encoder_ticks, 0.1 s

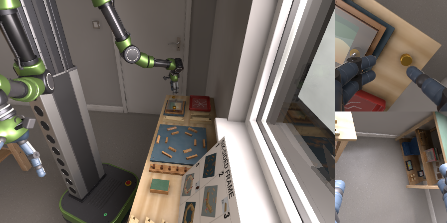R joints 52 -17 135 22 -109 23, 347 -473 347, 53 -50 -68, 8 -77 63, 126, tips 0 -75 146, 12 74 147, -12 74 147. L joints 51 14 62 -42 -73 -88, 315 626 84, 0 1 -100, -67 74 0, 42, tips 0 30 145, 12 -29 147, -12 -29 146. Torso joints 822. Base. Camera 806 -595 722, -34 77 -53, 91 41 0
2639,1858,3586,2294,807,2305,126,0,-75,146,12,74,147,-12,74,147,2633,2204,2754,1576,1220,1051,42,0,30,145,12,-29,147,-12,-29,146,822,0,0,2048

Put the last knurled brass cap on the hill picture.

2640,1858,3587,2294,807,2304,126,0,-75,146,12,74,147,-12,74,147,2670,2267,2665,1574,1189,1127,42,0,30,146,12,-28,147,-12,-29,147,822,0,0,2048
